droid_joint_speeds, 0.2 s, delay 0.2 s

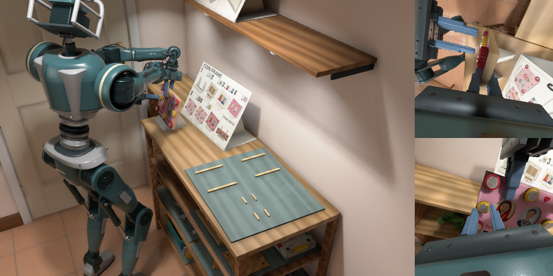R joints 79 -15 -124 82 33 -110 106, 477 24 918, 83 -45 -32, -27 -84 48, 26. L joints 79 -10 -79 33 -90 102 -72, 502 -41 948, -37 -4 -93, 83 -45 -32, 15. Torso joints 439. Base. Camera -842 -1269 1879, 67 49 -55, 58 -81 -1

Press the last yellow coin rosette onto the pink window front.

[0.49, -0.39, -0.12, 0.21, 0.79, -0.08, 0.40, 0.76, 0.01, -0.02, 0.00, -0.05, 0.00, 0.01, -0.03, 0.49, 0.000, 0.000, 0.000, 0.00]
